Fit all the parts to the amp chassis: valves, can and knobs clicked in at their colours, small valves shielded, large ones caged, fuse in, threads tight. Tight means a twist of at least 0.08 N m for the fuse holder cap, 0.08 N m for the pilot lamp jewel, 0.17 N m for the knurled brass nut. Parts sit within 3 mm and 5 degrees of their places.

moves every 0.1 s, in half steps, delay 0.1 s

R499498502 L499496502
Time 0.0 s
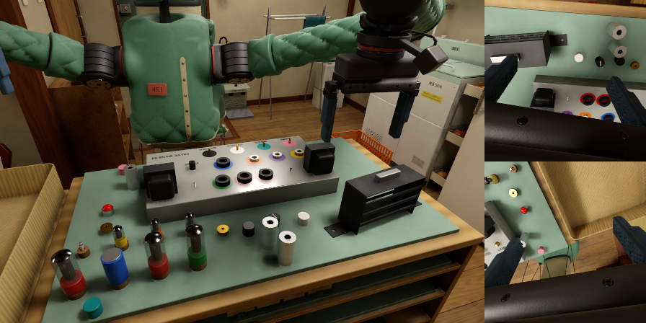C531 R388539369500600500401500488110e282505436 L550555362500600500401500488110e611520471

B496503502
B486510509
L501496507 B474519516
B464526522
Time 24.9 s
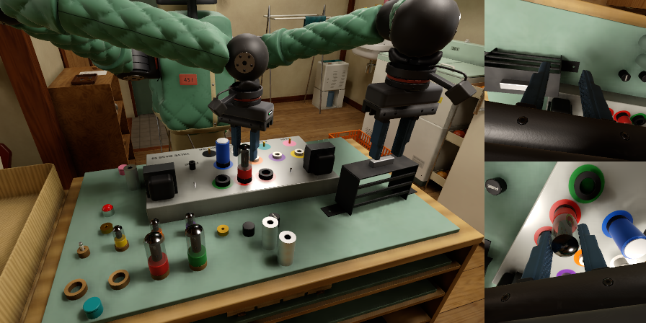C531 R502585399500600500411500546031e380502421 L566567369500600500403500475037e611519488

hold
R497496503
R497498503
R497484501
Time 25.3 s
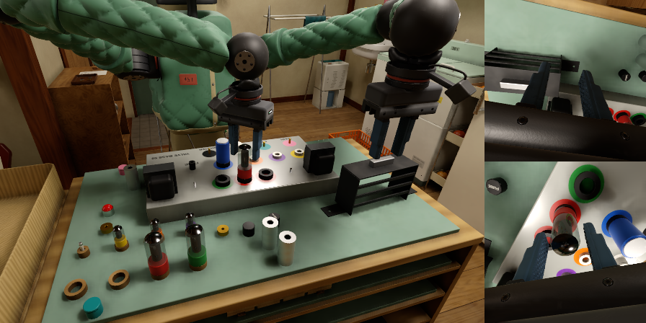C531 R502585399500600500411500546044e380502421 L566567369500600500403500475037e611519488

R498462499e507492503
R492440493
R483430483
R465440458
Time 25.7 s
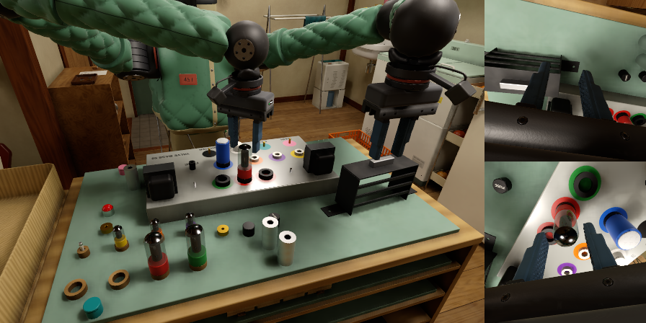C531 R502578398500600500411500546044e379498422 L566567369500600500403500475037e611519488

R453460436500502500504e479510498
R443480421500504500500e476518495
R441494416500506500500e478526489
R439504415500506500500e482532486
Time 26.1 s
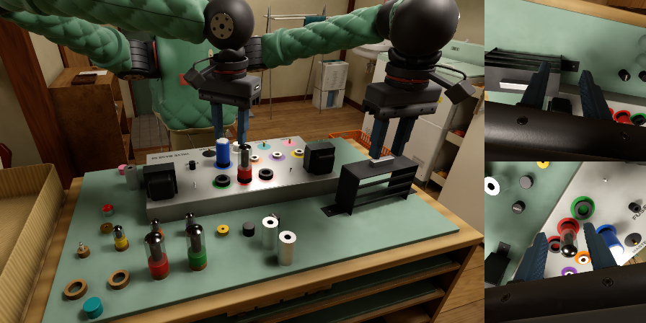C531 R493569385500600500412500547045e372498424 L566567369500600500403500475037e611519488

R440508420498506499500e486532488
R440512420498506499500
R440512418500506500500
R440518418499506502500
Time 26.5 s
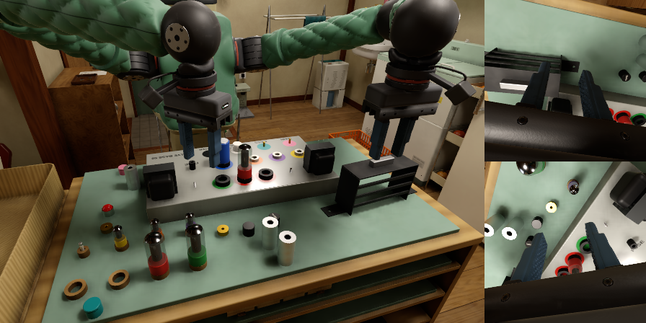C531 R480571366500600500414500551048e366503423 L566567369500600500403500475037e611519488

R441522420497506501500e502532484
R446530425498504499500
R451536433
R465542454
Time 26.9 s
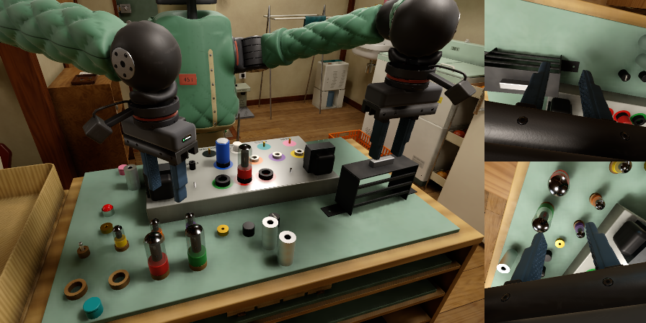C531 R468576348500600500416500555048e363509421 L566567369500600500403500475037e611519488

R480540475
R491532490
R496524499
R499510502
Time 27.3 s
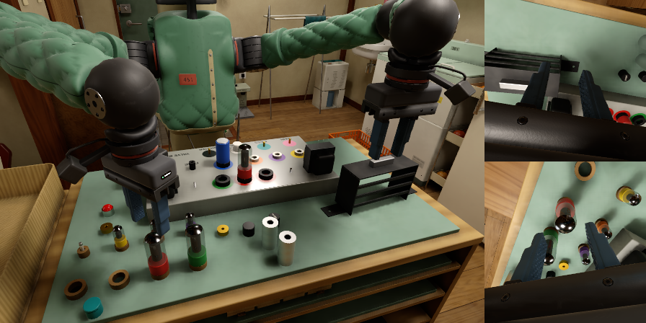C531 R463585341500600500416500555048e362515419 L566567369500600500403500475037e611519488

hold
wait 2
R499498504
R500498504
hold
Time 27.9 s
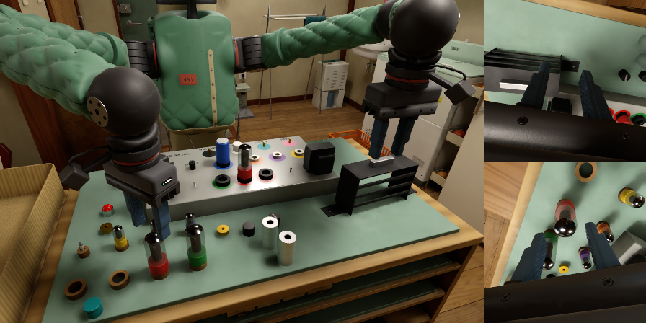C531 R463587341500600499416500555048e362516418 L566567369500600500403500475037e611519488

hold
R499496502
hold
R499498502
R497510501
R497522501e520518489
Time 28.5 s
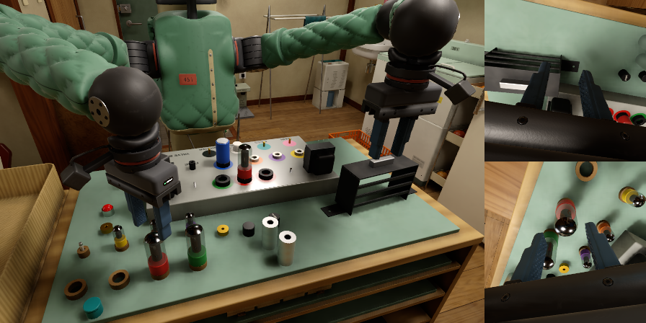C531 R463587341500600499416500555048e362516418 L566567369500600500403500475037e611519488

R497530501502502501500
R497532503
R497532503500500500500
R499528502
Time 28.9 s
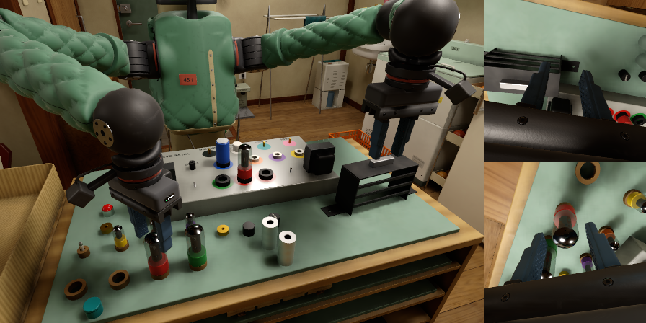C531 R463595341500600500417499556048e362518417 L566567369500600500403500475037e611519488

R499514502
hold
hold
R499496502500500500471
hold
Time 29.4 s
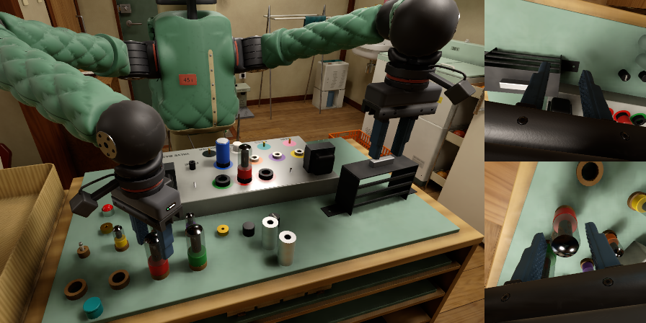C531 R463598341500600500417500555048e362520417 L566567369500600500403500475037e611519488

hold
hold
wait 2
R497488503
R499478504
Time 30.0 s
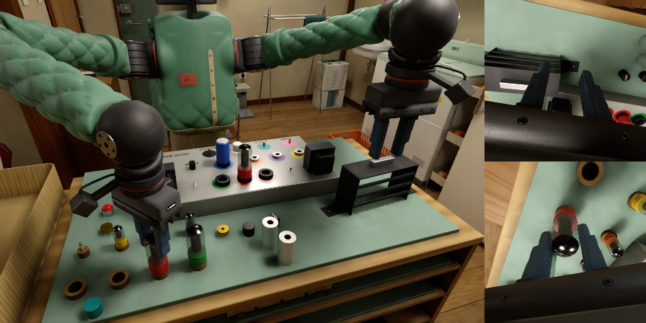C531 R463598341500600500417500555031e362520417 L566567369500600500403500475037e611519488

R499464502
R501450503
R505430509e521478502
R509416515e522472504
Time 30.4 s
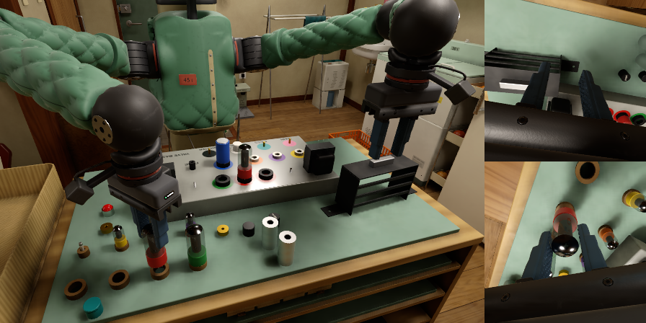C531 R463591341500600500417500555031e362517418 L566567369500600500403500475037e611519488

R516406524e524470505
R525408534e528472505
R536414545e533470505
R547424555e536470506
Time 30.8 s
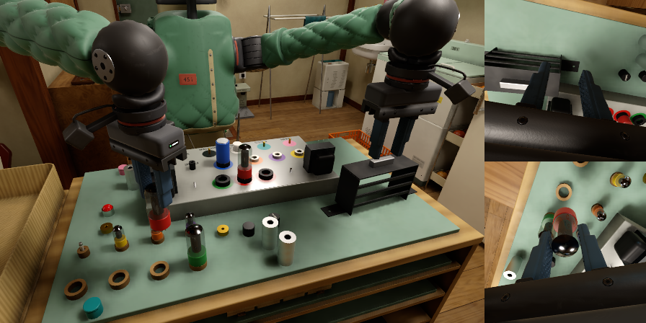C531 R467572346500600500417500555031e364508421 L566567369500600500403500475037e611519488

R552438564e537474504
R556448570e540476503
R561460574
R563468575
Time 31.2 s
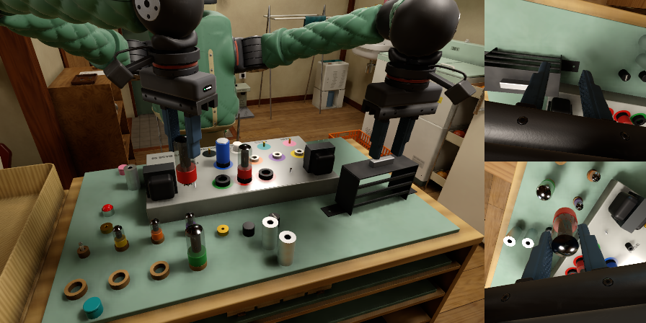C531 R478558359499600500417499555031e368499424 L566567369500600500403500475037e611519488

R565478580
R565482580e548486500
R565484580e551484501
R566488583e556486501
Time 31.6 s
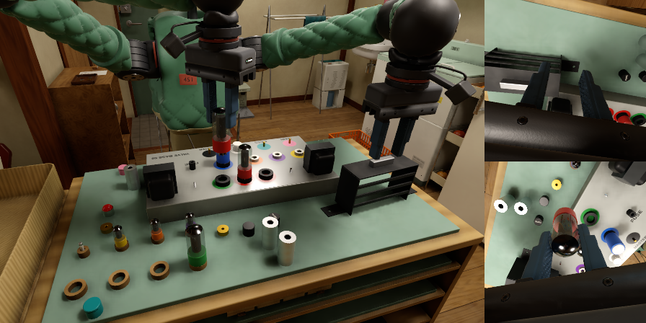C531 R493553376499600500417500555031e376494426 L566567369500600500403500475037e611519488

R564498582e557494497
R562508577e556500495
R558528571e556508490
R545550559e549518485
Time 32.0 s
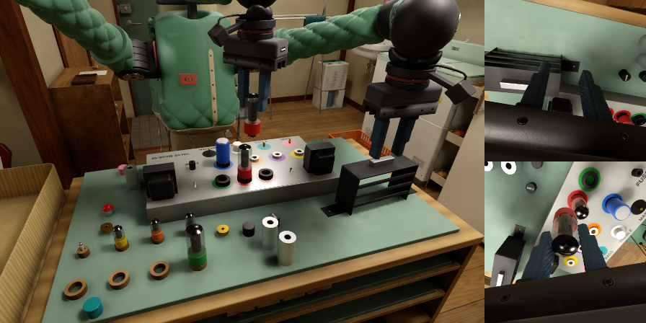C531 R508554393499600500417499555031e386489427 L566567369500600500403500475037e611519488

R529572540e539532479
R511580520e526540474
R501568507e519540475
R499548504e516532481
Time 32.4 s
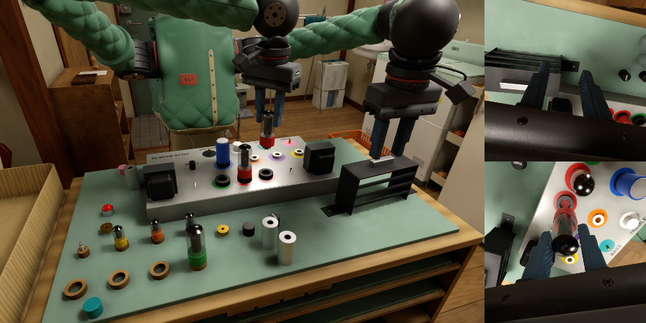C531 R515568402499600500417499555031e392492425 L566567369500600500403500475037e611519488

R497530501e514526486
R497518503
R497506503
hold
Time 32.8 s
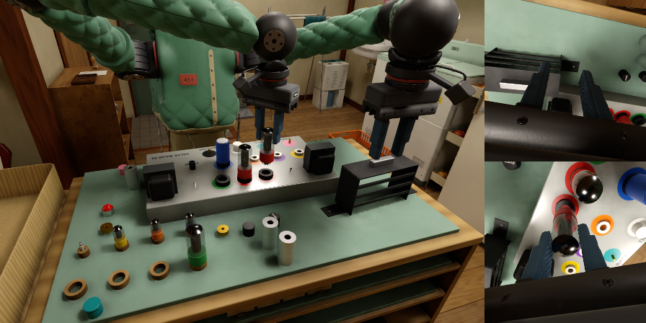C531 R515577402500600500417499555031e393496423 L566567369500600500403500475037e611519488

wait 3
R497496501
hold
hold
R497502501
R497506501
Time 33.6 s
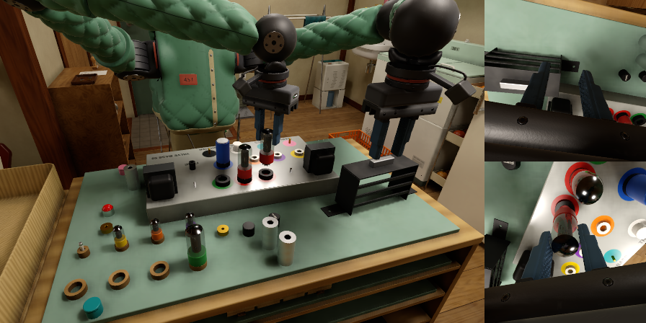C531 R515577402500600500417499555031e392496423 L566567369500600500403500475037e611519488

R497510501498500499500
R497512501
R497514501
R497514501
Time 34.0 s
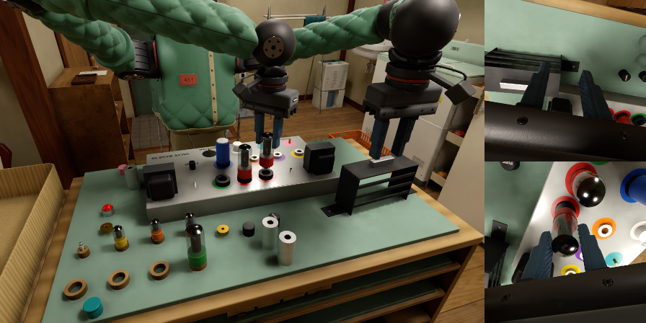C531 R515580402500600500417500555031e393497422 L566567369500600500403500475037e611519488

R497516503
R497518503
R497518501
R497518501
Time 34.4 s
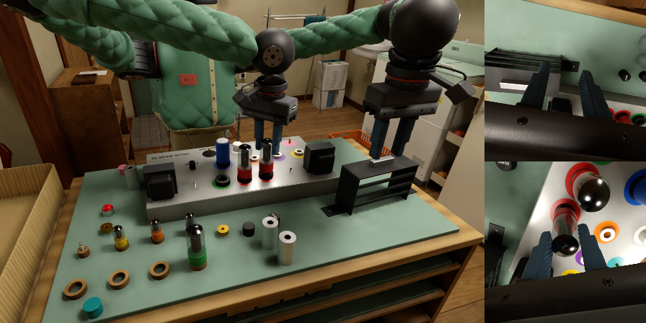C531 R515584402500600500417500555031e393499421 L566567369500600500403500475037e611519488

R497518501
R497524501e513520488
R497526501e513520490
Re511522489
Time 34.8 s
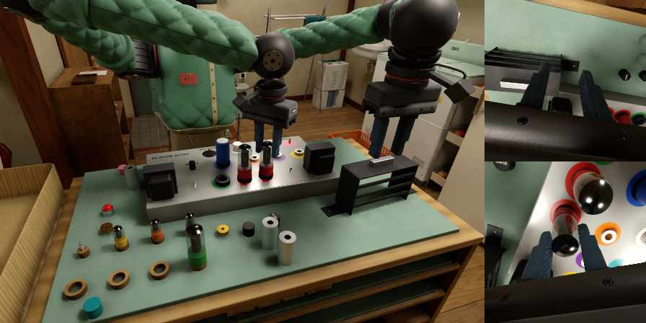C531 R515585402500600500417500555031e393499421 L566567369500600500403500475037e611519488

hold
hold
R496510500
R496496500
